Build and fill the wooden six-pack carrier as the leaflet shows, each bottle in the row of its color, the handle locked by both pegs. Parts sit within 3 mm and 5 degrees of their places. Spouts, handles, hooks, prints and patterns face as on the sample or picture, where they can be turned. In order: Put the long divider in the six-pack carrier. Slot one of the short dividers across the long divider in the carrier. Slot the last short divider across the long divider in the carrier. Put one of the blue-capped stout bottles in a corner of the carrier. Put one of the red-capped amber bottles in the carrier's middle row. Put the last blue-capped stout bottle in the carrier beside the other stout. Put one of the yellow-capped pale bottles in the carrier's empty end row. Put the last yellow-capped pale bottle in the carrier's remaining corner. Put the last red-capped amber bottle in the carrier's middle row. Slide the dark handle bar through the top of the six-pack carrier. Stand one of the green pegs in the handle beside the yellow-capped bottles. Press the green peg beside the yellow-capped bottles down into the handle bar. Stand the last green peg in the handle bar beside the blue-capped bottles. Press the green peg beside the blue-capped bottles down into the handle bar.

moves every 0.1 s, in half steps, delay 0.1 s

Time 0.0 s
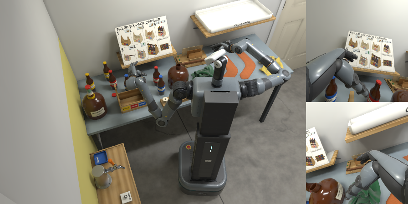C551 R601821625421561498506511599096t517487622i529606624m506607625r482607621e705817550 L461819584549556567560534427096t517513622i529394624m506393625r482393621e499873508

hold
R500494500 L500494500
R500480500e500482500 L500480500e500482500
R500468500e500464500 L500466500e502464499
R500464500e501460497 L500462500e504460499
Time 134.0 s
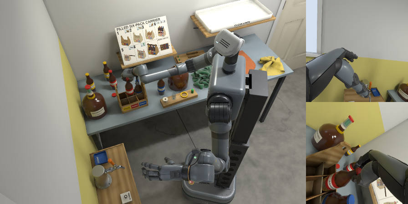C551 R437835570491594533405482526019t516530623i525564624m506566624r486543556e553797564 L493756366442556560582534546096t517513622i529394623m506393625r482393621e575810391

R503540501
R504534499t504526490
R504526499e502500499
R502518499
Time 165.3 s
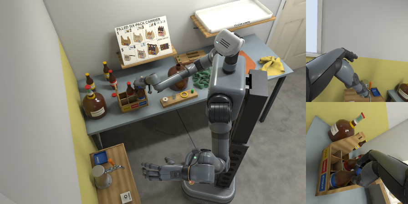C551 R459847560493594533405484525022t517526624i525564625m506566625r486543557e569802571 L493756366442556560582534546096t517513622i529394623m506393625r482393621e575810391

Rt500499500i500502500m500502500
Rt500498500i500502500m500502500
Rt500493500i501510500m500508500r500499504
Rt500492500i501514499m500512499r500499505
Rm500509499r500499505
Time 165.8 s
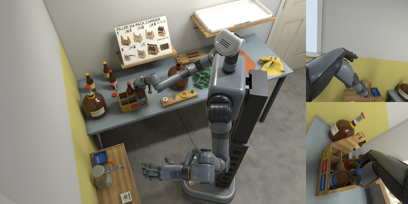C551 R459847560493594533404484525029t517524624i525569625m506570625r487542557e569802571 L493756366442556560582534546096t517513622i529394623m506393625r482393621e575810391

Ri500503500m500502500r500499505
Ri500498500r500499505
hold
hold
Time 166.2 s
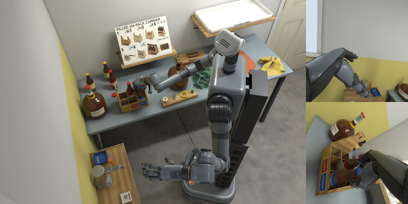C551 R459847560494594533404484525043t516517624i526577625m506577625r487541565e570802571 L493756366442556560582534546096t517513622i529394623m506393625r482393621e575810391

R500500500
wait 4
R498500501
hold
hold
hold
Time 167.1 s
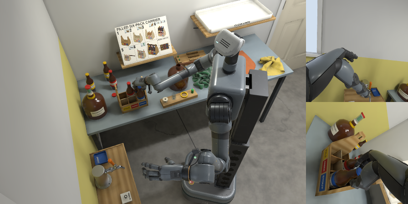C551 R459847560493594533404484525043t516517624i526576625m506576625r487541566e569802571 L493756366442556560582534546096t517513622i529394623m506393625r482393621e575810391

R500490500
R500474500e495492510
R500448500e494486515
R502428499e493484515
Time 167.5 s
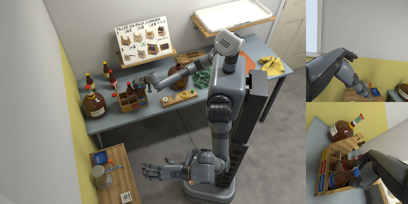C551 R459841560493594533404484525043t516517624i526576625m506576625r487541566e569800573 L493756366442556560582534546096t517513622i529394623m506393625r482393621e575810391

R502410499
R501400502
R500396500
R500398500
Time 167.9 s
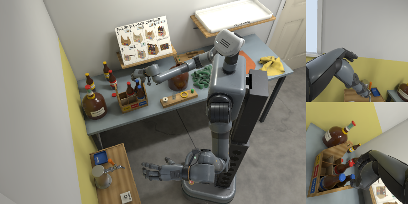C551 R459821560493594533405484525043t516517624i526576625m506576625r487541566e566796576 L493756366442556560582535546096t517513622i529394623m506393625r482393621e575810391

R500406500
R500416500e472476510
R502440499e478480510
R502464499
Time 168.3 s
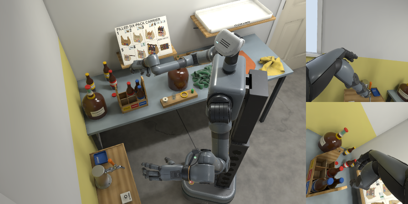C551 R459804560493594533405484525043t516517624i526576625m506576625r487541566e562793577 L493756366442556560582534546096t517513622i529394623m506393625r482393621e575810391

R500484500
hold
hold
hold
R500500500 B503500501
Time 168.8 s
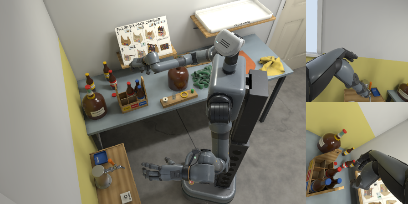C551 R459801560494594534404485525043t516517624i526576625m506576625r487541566e560791578 L493756366442556560582534546096t517513622i529394623m506393625r482393621e574811390

B511500502
B523500505
R492504503499500498500 B536500509
B546501512
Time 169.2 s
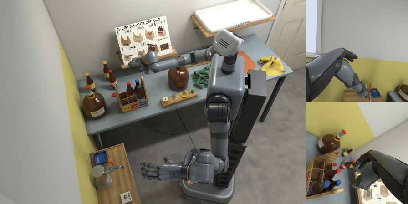C551 R453800560493594534404484524043t516517624i526576625m506576625r487541566e550791579 L489755366442555559581535547096t517513622i529394623m506393625r482393621e567811392

B555501514
B561501514
B564501513
B565501514
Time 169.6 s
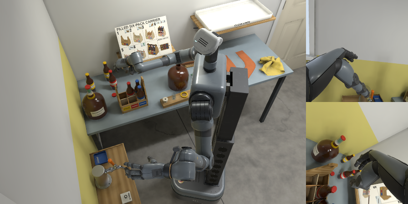C551 R428801560493594533403485521043t516517624i526576625m506576625r487541566e528791582 L471756367440556557579534550096t517513622i529394623m506393625r482393621e551811395

B563501514
B559501513
B553501511
B544500509
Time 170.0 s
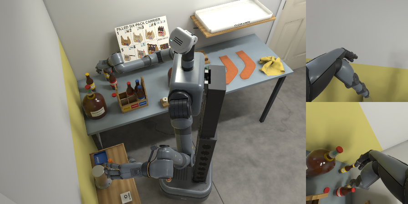C551 R394802558491594533402485516043t516517624i526576625m506576625r487541566e491791584 L446756367437556554577534554096t517513622i529394623m506393625r482393621e523811400

B534500507
B522500505
hold
hold
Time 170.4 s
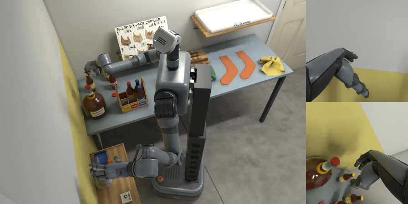C551 R380802557491594532402485515043t516517624i526576625m506576625r487541566e479791585 L435756367436556553576534555096t517513622i529394623m506393625r482393621e514811401

hold
hold
hold
hold
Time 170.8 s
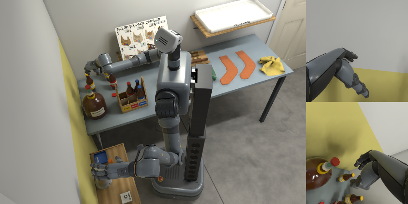C551 R382801557490594533402485515043t516517624i526576625m506576625r487541566e479791585 L437755367436556553576535555096t517513622i529394623m506393625r482393621e515811401

hold
hold
hold
hold
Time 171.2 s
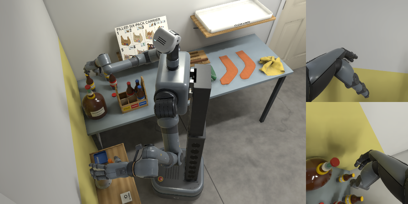C551 R381801557491594532402485515043t516517624i526576625m506576625r487541566e479791585 L436756367436556553576534555096t517513622i529394623m506393625r482393621e515811401

R494506508496502501500
R486514522492506503500
R476524540487512505500
R468532554481516507500
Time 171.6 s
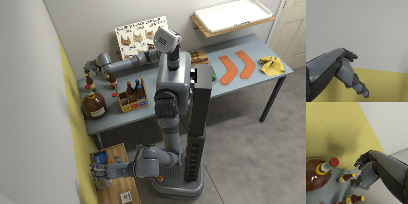C551 R380802559490595530403484517043t516517624i526576625m506576625r487541566e480792585 L436756367436556553576534555096t517513622i529394623m506393625r482393621e515811401

R460540567476520510500
R456544575475522513500
R455546577475522513500
R455546577476522515500
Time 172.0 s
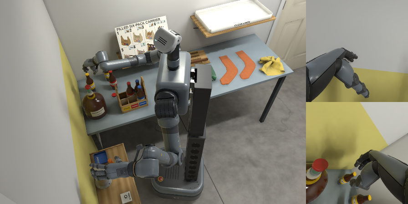C551 R371811572487598516407483534043t516517624i526576625m506576625r487541566e482794584 L436756367436556553576535555096t517513622i529394623m506393625r482393621e515811401

R457548576476524517500
R457550576477524519500
R457552576479524520500
R458556574479522520500
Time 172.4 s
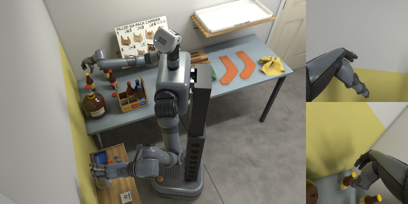C551 R360822590477597499418481554043t516517624i526576625m506576625r487541566e480795581 L436756367436556553576534555096t517513622i529394623m506393625r482393621e515811401

R463562564483520519500
R469562551486516515500
R481548530493510511500
R491532511498506505500e493498492
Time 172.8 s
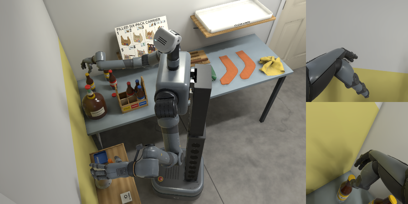C551 R353834601466594492428480566043t516517624i526576625m506576625r487541566e477795578 L436756367436556553576535555096t517513622i529394623m506393625r482393621e515811401

R499514503
R501504502501500502500
hold
hold
